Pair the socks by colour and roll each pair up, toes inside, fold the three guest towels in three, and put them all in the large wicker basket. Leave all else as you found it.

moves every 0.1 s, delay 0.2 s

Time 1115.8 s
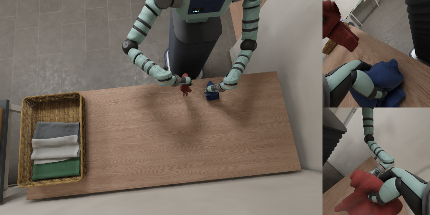C578 R536748341520598502598480507012t512525605i518549606m503550605e455722387 L584789342519598502598481508031t513483605i518439606m504439606e634747403

R500491502 Lt500493499i500507499m500506499
R500492501500500501500 L500500501t500493499i500507499m500506499
R500493501500500501500 Li500505500m500506500
R500494501 Lt500499500i500505500m500506500
Lt500495499i500502499m500502499
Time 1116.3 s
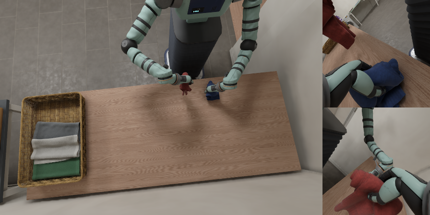C578 R536744341518598501598482507012t512525605i518549606m503550605e455719386 L584790342520598502598480508020t513479605i518447605m504445606e634747403

Lt501489498i500505498m500503498
Lt501484496i499508497m500504497
Lt501484496m500505498
hold
Li500507498
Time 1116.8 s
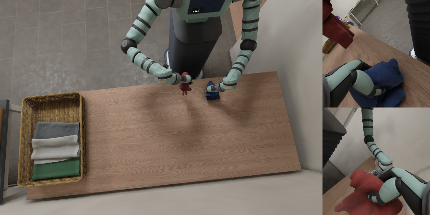C578 R536744341518598501598482507012t512525605i518549606m503550605e454719386 L584790342520598502598480508015t513476605i518449605m504447605e634747403

hold
hold
hold
hold
hold
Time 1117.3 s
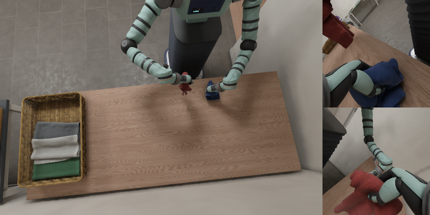C578 R536744341518598501598482507012t512525605i518549606m503550605e454719386 L584790342520598502598480508014t513475605i518449605m504447605e634747403

hold
hold
hold
hold
hold
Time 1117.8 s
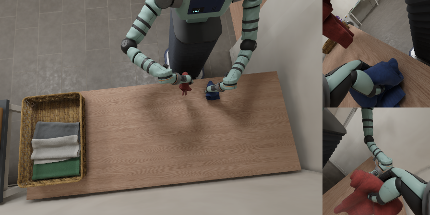C578 R536744341518598501598482507012t512525605i518549606m503550605e454719386 L584790342520598502598480508014t513475605i518449605m504447605e634747403

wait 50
R500503501500501501500 L501498501
R500510500500501502500 L501496501
R501516499500500503500 L501493501500500501500
R501520498500500503500 L501491501
R500520498500500504500 L502491501500499502500
R499518498499500504500 L502491501
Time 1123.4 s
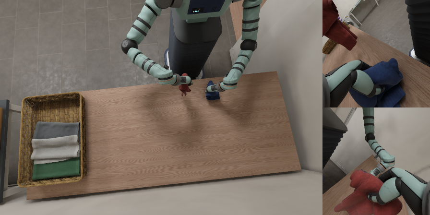C578 R536749341515599501599485506012t512525605i518549606m503549605e456722386 L584788342520598502598480508014t513475604i518449605m504447605e635747403

R498517499499500504500 L501490501499500502500
R496515500500500505500 L501489501
R493513499500500505500 L501490501500500502500
R491512499499500505500 L501490501t501489497
R489512499499500505500 L502489501500500501500
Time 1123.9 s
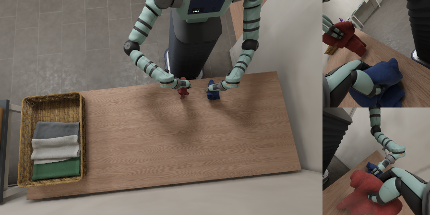C578 R534760339507600501600493507012t512525605i518549606m503549605e457724386 L584783342517599501598483509014t513474604i518449605m504447605e637746403

R488511499499501506500 L502489501500500502500
R488511499500501506500 L502489501500500503500
R489511500500500506500 L502488501
R489511500499500506500 L502488501500500502500
R488511499499500505500 L502488501500500503500
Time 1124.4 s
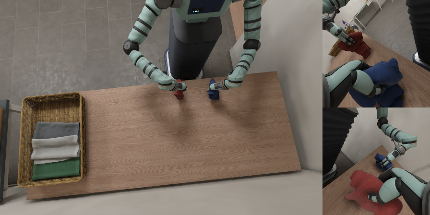C578 R527768338497600500600503506012t512525605i518549606m503549605e456724387 L585778342513599501599487509014t513474604i518449605m504447605e639745402

R488510499500500506500 L503488501500500504500
R488510499500500507500 L503487501500500504500
R488510499499500507500 L502487500499500503500
R488510500499500508500 L502487500499500503500
R487511500499500510500 L503486501500500503500
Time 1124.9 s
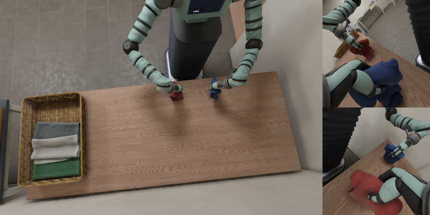C578 R520774337485599500599515506012t512525605i518549606m503549605e456724388 L586772342507600501599493509014t513474604i518449605m504447605e641743402

R487510499499500511500 L503486501500500503500
R489508499499500511500 L503487501500500504500
R491507500499500511500 L502487501500500504500
R491506500499500512500 L502488501500500503500e499499499
R492504499499500513500 L502489501500500503500
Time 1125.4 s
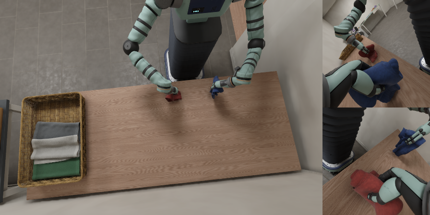C578 R512781336467594498594533506012t512525605i518549606m503549605e457723386 L587765341501600500600499509014t513474604i518449605m504447605e644742402

R494502500499500514500 L502490501499500503500
R496502500499500514500 L502490500499500503500
R500502500499500514500 L501490501
R503501501499500514500 L501491501500500502500
R504501502499500514500 L501491501500500503500
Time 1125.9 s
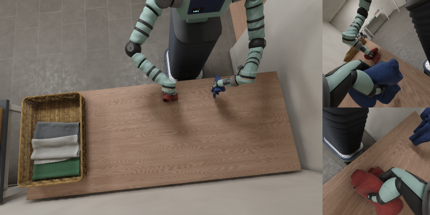C578 R508783335444583496583556505012t512525605i518549606m503549605e462721382 L587760341495600499599505509013t513474604i518449605m504447605e645741402

R505501502499500514500 L501491501
R506500501499500513500 L501491501500500502500
R507501501499500513500 L501492501
R507501502500500514500 L501492501500500502500
R507501502500500513500 L501493502
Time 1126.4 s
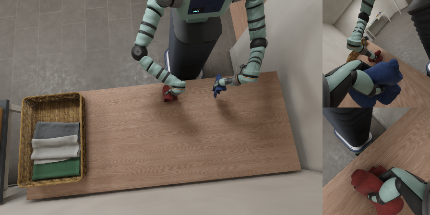C578 R509784335425566495566575504012t512524605i518549606m503549605e472720376 L588756341492600499599508509013t513474604i518449605m504447605e646740401

R506501501499500510500 L501494502
R504500501499500508500 L500495501
hold
L500498501
hold
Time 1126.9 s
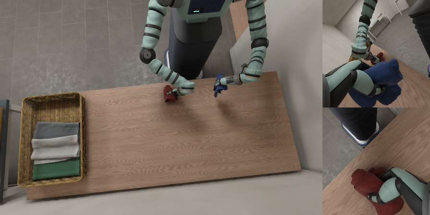C578 R512785335413550495549587503012t512524605i518549606m503549605e481720373 L588753341490600499599510509013t513474604i518449605m504447605e646739401

hold
R500499501
hold
hold
hold
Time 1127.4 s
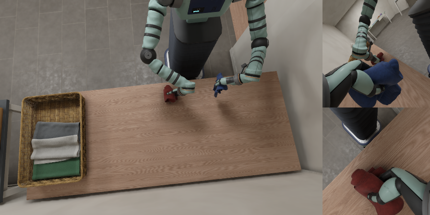C578 R512785335413550495549587503012t512524605i518549606m503549605e481720373 L588753341490600499599510509013t513474604i518449605m504447605e647739401

hold
hold
hold
hold
hold
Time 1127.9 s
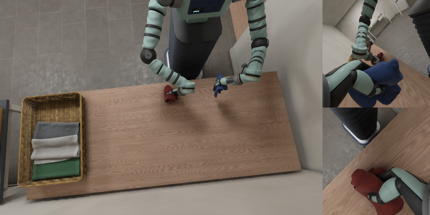C578 R512785335413550495550587503012t512524605i518549606m503549605e481720373 L588753341490600499599510509013t513474604i518449605m504447605e647739401

hold
hold
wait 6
R501498502500500498500
R503497502500500496500t501511497i500494497m500498499
R505497501500499493500t501505499i500500499m500502500
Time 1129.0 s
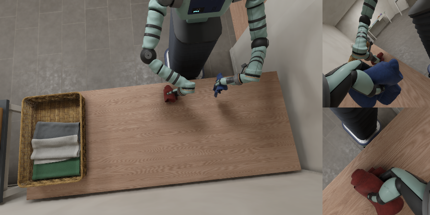C578 R512785335414551495551586503012t512524605i518549606m503549605e481720373 L588753341490600499599510509013t513474604i518449605m504447605e647739401

R506496501500499490500t501502500i500504500m500504501
R506496502500500489500t500497500i500508500m500507501
R507497502501500489500t500500499i500504500m500504500
R507497501501500489500t500496499i499507499m500507499
R508497501501500489500t500499499i499503499m500503499
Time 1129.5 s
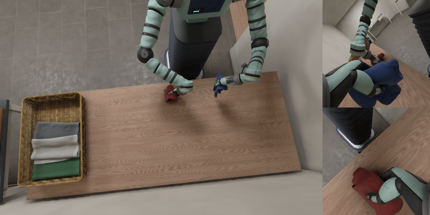C578 R516785336424565495565576505021t512522605i518556606m503555606e476721375 L588753341490600499599510509013t513474604i518449605m504447605e647739401

R508497502501500488500t500495500i499506499m500504500
R508497502500500487500
R507497501500500488500i500502500m500503500
R507497501501500488500t500496500i501502501m500503500
R507496501501500488500m500503500e494509507
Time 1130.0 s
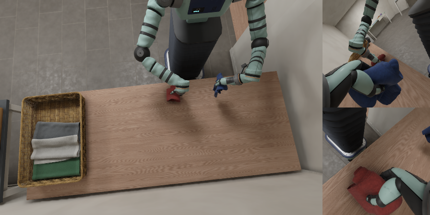C578 R521784336441581495581559506031t512518604i517562605m503561605e471723377 L588753341490600499599510509013t513474604i518449605m504447605e647739401

R506494501501500488500t500497500m500503500
R505490502501500488500t500495500i500503500m500505500
R505486502500500488500t500497500i500502500m500503500
R504483501500500489500t500494500i500506500m500506500
R503482501501500489500t500498500i500502500m500502500
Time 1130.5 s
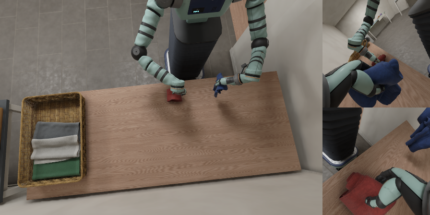C578 R525781336461592497592539507040t512513604i518566605m503566605e466725381 L588753341490600499599510509013t513474604i518449605m504447605e647739401

R503485501501500489500t501493500i500507500m500506500
R501489501501500489500t501498500i500502500m500501500
R499493501501500489500t500493500i500507500m500507500
R497497501500500490500t500498500i500501500m500502500
R495498501500500490500t500493500i500507500m500507500
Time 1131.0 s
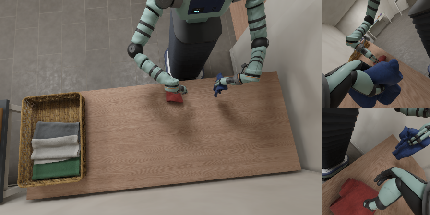C578 R527774336482598499598518507051t513508604i518572606m503571605e461726384 L588753341490600499599510509013t513474604i518449605m504447605e647739401

R492499501501500490500t500498500i500502500m500502500
R490499501501500490500t500493500i500507500m500507500
R488498500501500490500t500497500i500502500m500502500
R486499500500500490500t500492500i500507500m500507500
R485499500500500490500t500497500i500502500m500502500
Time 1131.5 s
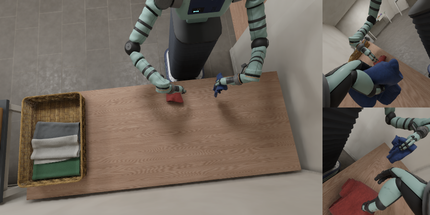C578 R523774336501600500600499507066t513500604i518579606m503579605e457729390 L588753341490600499599510509013t513474604i518449605m504447605e647739401

R487499500501500492500t500493500i500507499m500507500
R491499501501500495500t500494499i500506499m500507500
R495499501500500498500
R499498501
hold
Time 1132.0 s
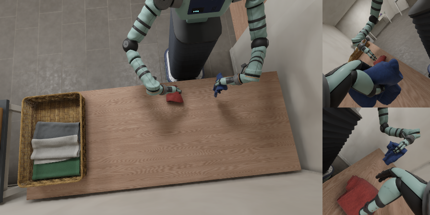C578 R517774336514599501599486507081t512492604i518588605m503587605e454731394 L588753341490600499599510509013t513474604i518449605m504447605e647739401

hold
hold
hold
R501498502
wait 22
Rt500501500i500499500m500499500
R501500501500500499500t500497499i500502499m500503499
R501502502t500499500i500501500m500501500
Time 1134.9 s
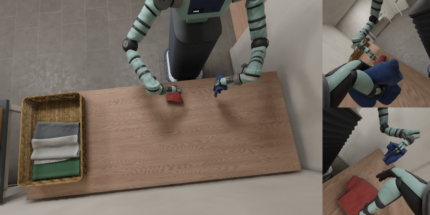C578 R517774336514599501599486507081t512491604i518588605m503588605e453731395 L588753341490600499599510509013t513474604i518449605m504447605e647739401

R501504503500501498500t500494497i500507497m500507497
R501505503t500498499i500501500m500501500
R501506503500500498500t500495497i500505497m500505497
R502507503500500498500t501500500i500501500m500501500
R501507502t501495497i500506496m500506496
